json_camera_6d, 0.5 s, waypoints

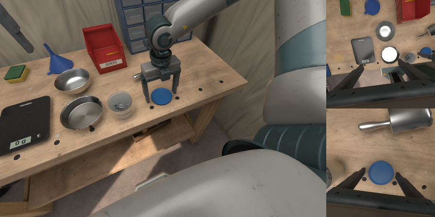R -8 -59 573, 0 56 83, 91 -34 24, 114. L -377 -121 289, 0 57 83, 91 -35 24, 128. Camera 1334, 0 -56 -83
{"right": {"position": [-0.008, -0.059, 0.573], "rotation": [-0.418, -0.752, 0.509, 0.909, -0.344, 0.237], "gripper": 0.114}, "left": {"position": [-0.377, -0.121, 0.289], "rotation": [-0.419, -0.749, 0.513, 0.908, -0.346, 0.237], "gripper": 0.128}}

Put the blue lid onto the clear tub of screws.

{"right": {"position": [-0.007, -0.058, 0.573], "rotation": [-0.418, -0.753, 0.509, 0.909, -0.344, 0.237], "gripper": 0.096}, "left": {"position": [-0.377, -0.121, 0.290], "rotation": [-0.419, -0.750, 0.512, 0.908, -0.346, 0.237], "gripper": 0.128}}
